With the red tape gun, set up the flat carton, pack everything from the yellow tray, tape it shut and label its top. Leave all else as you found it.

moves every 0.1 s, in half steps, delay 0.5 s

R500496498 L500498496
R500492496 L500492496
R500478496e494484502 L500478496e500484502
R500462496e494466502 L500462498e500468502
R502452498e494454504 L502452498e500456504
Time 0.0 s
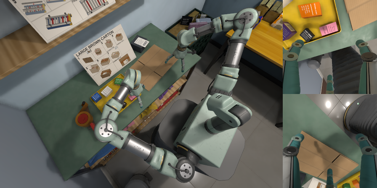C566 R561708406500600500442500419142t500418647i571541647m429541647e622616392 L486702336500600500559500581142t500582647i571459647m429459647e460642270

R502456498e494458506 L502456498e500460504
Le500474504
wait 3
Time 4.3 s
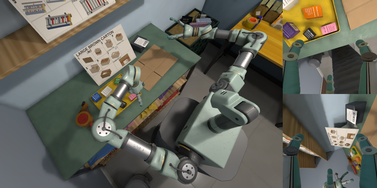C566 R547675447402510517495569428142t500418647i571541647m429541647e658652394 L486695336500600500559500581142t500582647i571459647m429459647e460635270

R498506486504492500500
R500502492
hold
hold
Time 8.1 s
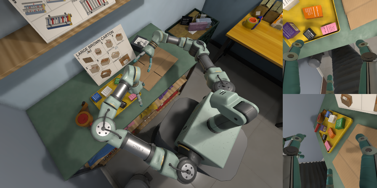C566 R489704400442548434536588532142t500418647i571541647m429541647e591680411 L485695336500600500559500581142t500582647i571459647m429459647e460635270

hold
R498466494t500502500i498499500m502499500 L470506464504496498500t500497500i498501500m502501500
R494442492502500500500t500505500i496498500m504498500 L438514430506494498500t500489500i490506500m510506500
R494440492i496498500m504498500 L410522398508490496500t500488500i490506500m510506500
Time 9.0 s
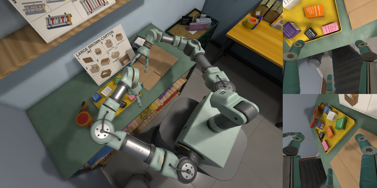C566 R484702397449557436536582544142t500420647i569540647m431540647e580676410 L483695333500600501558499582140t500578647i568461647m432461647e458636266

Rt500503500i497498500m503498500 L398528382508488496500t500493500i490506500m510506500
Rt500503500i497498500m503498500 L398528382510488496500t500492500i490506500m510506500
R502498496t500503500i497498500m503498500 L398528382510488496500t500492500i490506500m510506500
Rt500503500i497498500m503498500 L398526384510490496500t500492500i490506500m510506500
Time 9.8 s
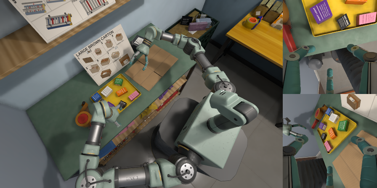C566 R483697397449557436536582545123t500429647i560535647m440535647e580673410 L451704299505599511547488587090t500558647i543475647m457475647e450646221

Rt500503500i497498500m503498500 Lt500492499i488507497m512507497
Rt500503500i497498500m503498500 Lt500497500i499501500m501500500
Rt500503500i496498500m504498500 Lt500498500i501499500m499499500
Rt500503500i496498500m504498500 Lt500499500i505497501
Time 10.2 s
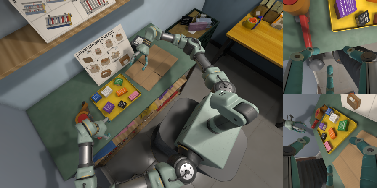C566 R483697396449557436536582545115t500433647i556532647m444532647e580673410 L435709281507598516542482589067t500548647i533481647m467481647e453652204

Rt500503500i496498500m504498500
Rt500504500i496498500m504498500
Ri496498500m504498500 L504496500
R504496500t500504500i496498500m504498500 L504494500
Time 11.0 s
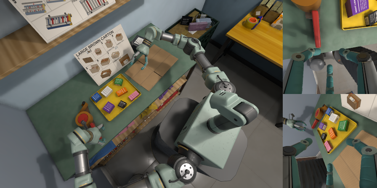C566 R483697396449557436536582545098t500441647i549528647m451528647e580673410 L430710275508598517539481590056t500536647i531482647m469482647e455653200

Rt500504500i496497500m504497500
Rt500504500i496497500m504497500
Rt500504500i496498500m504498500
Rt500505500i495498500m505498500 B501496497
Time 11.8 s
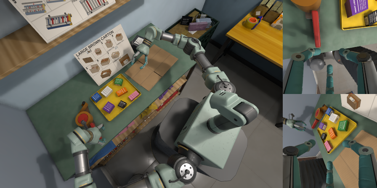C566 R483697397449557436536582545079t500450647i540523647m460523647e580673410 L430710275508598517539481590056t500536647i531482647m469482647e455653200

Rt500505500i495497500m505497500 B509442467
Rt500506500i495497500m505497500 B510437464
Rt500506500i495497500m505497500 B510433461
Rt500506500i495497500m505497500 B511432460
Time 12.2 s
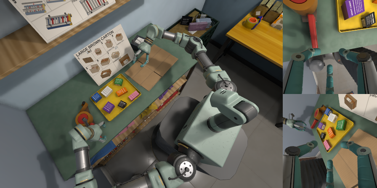C566 R487697402448558438537581545067t500455647i535520647m465520647e585673415 L432710282508598518541480589056t500536647i531482647m469482647e455653208

Rt500506500i495497500m505497500 B510432461
Rt500506500i495497500m505497500 B510435463
Rt500506500i495497500m505497500 B509440466
Rt500506500i495497500m505497500 B509449470
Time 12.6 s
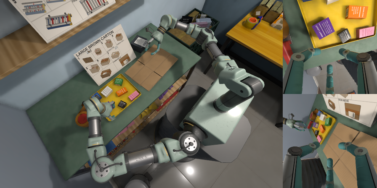C566 R511698431442557442541582540054t500461647i529517647m471517647e608673434 L445710316510598516549481585056t500536647i531482647m469482647e461653239

Rt500506500i495497500m505497500 B507458475
Rt500506500i495497500m505497500 B505469482
Rt500506500i495497500m505497500 B503481489
Rt500506500i495497500m505497500
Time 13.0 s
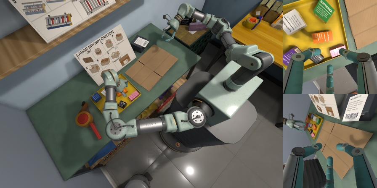C566 R542698462436557449545582536040t500469647i523514647m477514647e639673454 L464710355511598515558481579056t500536647i531482647m469482647e471653276

Rt500506500i495497500m505497500
Rt500506500i495497500m505497500
Rt500506499i495497499m505497499
Rt500506499i494497499m506497499
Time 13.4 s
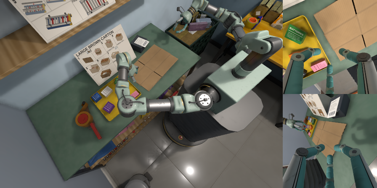C566 R565698481432557454547582532027t500477647i518510647m482510647e661673465 L479710380512598514564482575056t500536647i531482647m469482647e480653300

Rt500505500i495497500m505497500
Rt500504500i496497500m504497500
Rt500504500i496497500m504497500
Rt500505500
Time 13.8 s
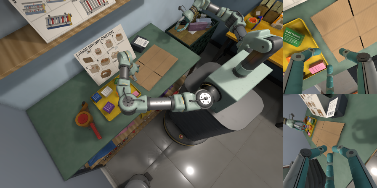C566 R566697482432558454548582532013t500484647i512507647m488507647e663673467 L480710381513598514564481574056t500536647i531482647m469482647e481653303

Rt500505500
Rt500504498i493496496m507496496
Rt500505497i492496496m508496496
Ri493496496m507496496
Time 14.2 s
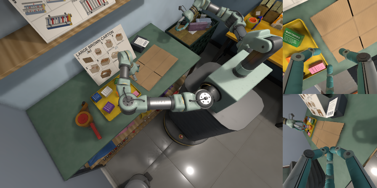C566 R567697482432557454548582532001t500490647i507504647m493504647e663673467 L480710382512598514564481574056t500536647i531482647m469482647e481653303

Ri493496496m507496496
R502502498 L502508500
R504520498 L504544502
R506538500 L506578504500502500500
R506554502 L506600506
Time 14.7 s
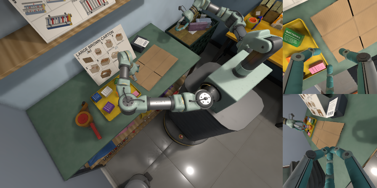C566 R567697482432557454548582532000t500492647i506503648m494503648e663673467 L480710382513598514564481574056t500536647i531482647m469482647e481653303

R506560502 L506598504
R506560502 L504584502
R508560500 L504568500
R508560500i494496496m506496496 L502556500
R508560500 L502544500
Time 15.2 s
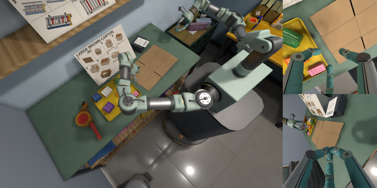C566 R567700482432557454548582532000t500492647i506503648m494503648e663674466 L480715382513598514564481574056t500536647i531482647m469482647e481655304

R506560502 L502530500
R506562502
R506560502t500504498
R508562500
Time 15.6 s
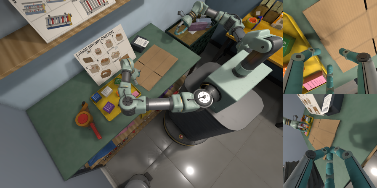C566 R568709483432557454548582532000t500492647i506503648m494503648e663679466 L481729383513598514565481574056t500536647i531482647m469482647e480661305

R508560500
R508556500
R504538500
hold
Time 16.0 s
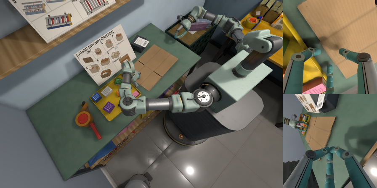C566 R569719484432557454548582532000t500492647i506503648m494503648e663684465 L481735383513598514565481574056t500536647i531482647m469482647e480664306

hold
hold
hold
L502498498
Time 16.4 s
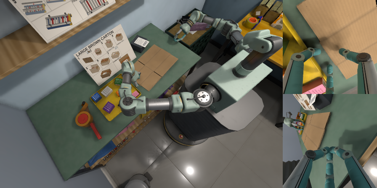C566 R569728484432557454548582532000t500492647i506503648m494503648e662688464 L481735383513598514565481574056t500536647i531482647m469482647e480664305

Ri495496497m505496497 L502500498
L502502498
L502504498
L502504498
L502506498
hold
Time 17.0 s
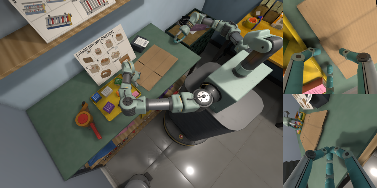C566 R570731484432557454548582532000t500492647i506503648m494503648e662689463 L481735383513598514565481574056t500536647i531482647m469482647e480664305

L502506500
L502504500
L502506500
L502498498
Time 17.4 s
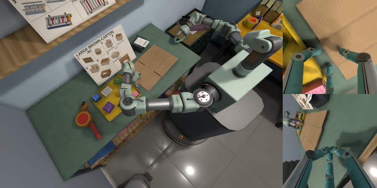C566 R570731484432558454548582532000t500492647i506503648m494503648e662689463 L481736383513598514565481574056t500536647i531482647m469482647e480665305

Rt500504498m505497497
Ri495497497
hold
Lm499500500
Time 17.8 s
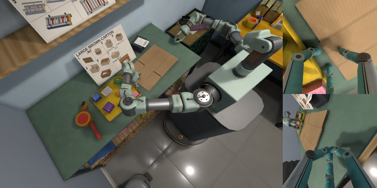C566 R570731484432557454548582532000t500492647i506503648m494503648e662689463 L481737383513598514565481574056t500536647i531482646m469482646e480665306

Li501500500
Lt500499500i500500501m500501500
R498510494 L502498500500500502500t500491500i492504500m508505500
R494530488 L504498502498500504500t500488500i490506500m510506500
R492536486 L508498508500500502500t500488500i489506500m510506500
R494528488 L514498514504500496500t500498500i498501500m502501500
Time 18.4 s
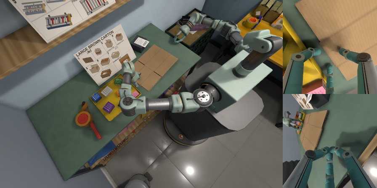C566 R570731484432557454548582532000t500492647i506503648m494503648e662689463 L481737383513598514565481574056t500536647i531482646m469482646e480665306

L522496524512500488500t500490497i487507495m513507495
L532496532520500482500t500479490i474515484m526515485
L540494542526500478500t500469482i463522472m537521472
Rt500503498 L544496546530500476500t500475485m529517477
L546496548530500474500t500487493i483509489m517508489
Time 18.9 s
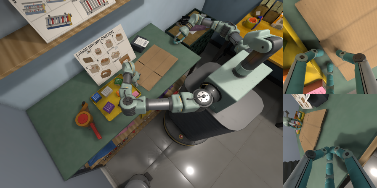C566 R569735483432557454548582532000t500492647i507503648m494503648e661691463 L481737384511598514565482574036t500525647i523487647m477487647e480665306

L546498550530500474500t500513507i513492509m487491509
L542498546526500476500i514492509
Rt500504498 L538500540522500482500t500511504
L532502530514500488500t500504501i510494504m491494504
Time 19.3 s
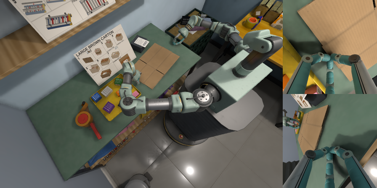C566 R568737482432557454548582532000t500492647i506503648m494503648e661692462 L485737388519596521563472572000t500508640i505498638m494498638e480667306

L526506522508500492500i508495504m492495504
L518508516i507494504m492495504
Lt500501501m493494504
Li506493504m493494504
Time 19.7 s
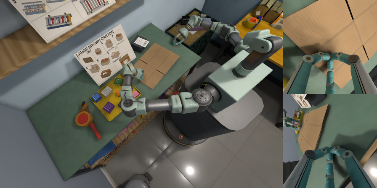C566 R568737482432558454548582532000t500491647i506503647m494503647e661692462 L492736396531588535559453566010t500516645i510495643m490495643e481672306

Lm493493504
Lt500499500i507493504
Lt500499500m493493505
Li508493505m492493505
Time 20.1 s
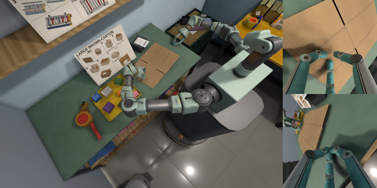C566 R568737482432558454548582532000t500492647i506503647m494503647e660692462 L496735400535584541556446563020t500520646i516493645m485493645e481674307

Li509493505
Lm491493505
R500500500 Li510493504
Lm491492504
Li511492504m490492504
R500498500
L506514500m489492505
Li512492505
Lm488492505
L506512500i513492505
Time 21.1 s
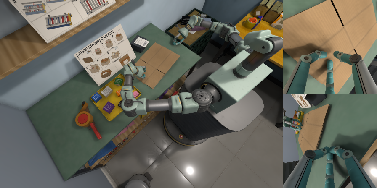C566 R568737482432557454548582532000t500492647i506503647m494503647e660692462 L496734401536584541555445563021t500520647i515491646m485491646e481674307

L504500498
L502490496i514492505m487492505
L494482486496500504500i513492504
L484482472492498508500
L468486448484496514500i505495501m494495501
L456492430478494518500i500499500m499498500
L450498422474494520500i492505498m506504498
Ri496497497m504497497 L454504428476494520500i490507497m509506497
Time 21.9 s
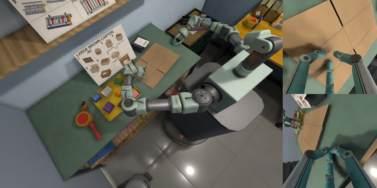C566 R568737483432557454548582532000t500492647i506503647m494503647e660692462 L496734401536584541555445563026t500520647i519489648m482489648e481674307

L468512450482494514500i491506497m509506497
L482518472
L494524488
L500526496498500502500m501501499
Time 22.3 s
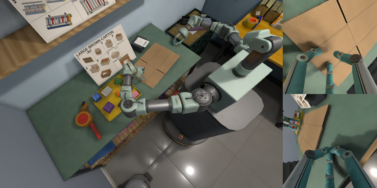C566 R568737483432557454548582532000t500492647i506503647m494503647e660692463 L492732396531588536557452567041t500520647i528483650m473483650e481670304

hold
hold
hold
hold
